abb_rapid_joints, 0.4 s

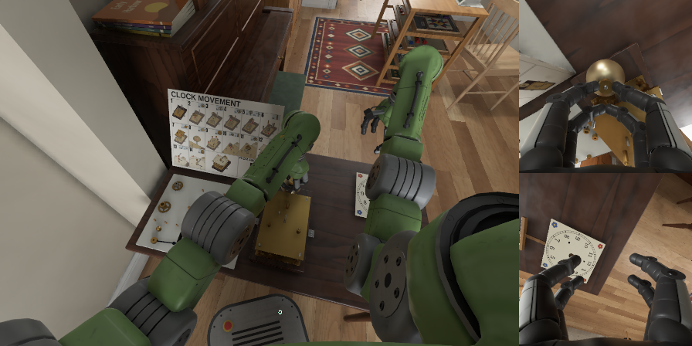R joints 35 23 66 23 58 -145 23, 520 -501 204, 0 0 -100, 100 0 0, 69, tips 18 -43 146, 18 43 147, -18 43 147, -18 -43 147. L joints -45 28 59 5 37 -114 116, 473 -199 113, 0 0 -100, -83 -55 0, 15, tips 18 15 146, 18 -16 146, -18 -6 142, -18 6 142. Torso joints 699. Base. Camera 104 -19 754, 55 -12 -82, -21 -98 0
T_ROB_R: MoveAbsJ [34.5,22.6,65.6,23.1,57.6,-144.6,23.0], vmax, fine, tool0;
T_ROB_R: g_MoveTo 69.4;
T_ROB_R: Set_thumb [18.0,-42.6,146.3];
T_ROB_R: Set_index [18.4,42.8,146.6];
T_ROB_R: Set_middle [-18.4,43.0,146.7];
T_ROB_R: Set_ring [-18.4,-43.2,146.9];
T_ROB_L: MoveAbsJ [-45.4,28.4,59.4,5.0,37.2,-113.6,116.3], vmax, fine, tool0;
T_ROB_L: g_MoveTo 15.2;
T_ROB_L: Set_thumb [18.3,15.4,145.7];
T_ROB_L: Set_index [18.4,-15.8,146.0];
T_ROB_L: Set_middle [-18.4,-5.6,142.0];
T_ROB_L: Set_ring [-18.4,5.8,142.0];
Set_torso [699.0];
Set_base [0.0,0.0,0.0];

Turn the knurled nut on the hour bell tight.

T_ROB_R: MoveAbsJ [34.5,22.5,65.7,23.1,57.6,-144.7,23.0], vmax, fine, tool0;
T_ROB_R: g_MoveTo 69.5;
T_ROB_R: Set_index [18.4,43.0,146.6];
T_ROB_R: Set_middle [-18.4,43.0,146.8];
T_ROB_R: Set_ring [-18.4,-43.7,146.8];
T_ROB_L: MoveAbsJ [-44.0,30.3,52.1,12.9,39.1,-116.7,64.4], vmax, fine, tool0;
T_ROB_L: g_MoveTo 0.2;
T_ROB_L: Set_thumb [18.4,-8.1,134.3];
T_ROB_L: Set_index [18.4,18.0,127.4];
T_ROB_L: Set_middle [-18.4,16.2,129.2];
T_ROB_L: Set_ring [-18.4,-16.0,129.1];
